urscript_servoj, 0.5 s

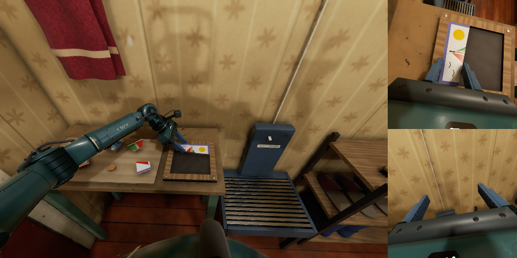R joints 15 63 53 139 -117 87 22, 360 -427 1265, 99 -12 -7, -12 -99 8, 110. L joints 59 30 -62 68 -86 70 -63, 561 101 814, 2 -61 -79, -100 -3 0, 45. Torso joints 353. Base. Head 6 40. Camera 114 8 1290, 76 8 -64, 10 -100 0
servoj([0.2567, 1.0929, 0.9301, 2.4227, -2.0451, 1.5136, 0.3753]) # right
rq_move(0) # right
servoj([1.0219, 0.5202, -1.0755, 1.1841, -1.5069, 1.2270, -1.1048]) # left
rq_move(151) # left
set_torso([0.353])
set_base([0.000, 0.000, 0.0000])
set_head([0.0992, 0.6990])

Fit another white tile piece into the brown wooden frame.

servoj([1.0253, 0.5182, -1.0777, 1.1815, -1.5096, 1.2299, -1.1027]) # left
rq_move(116) # left
set_base([0.000, 0.000, 0.0001])
set_head([0.0971, 0.6989])
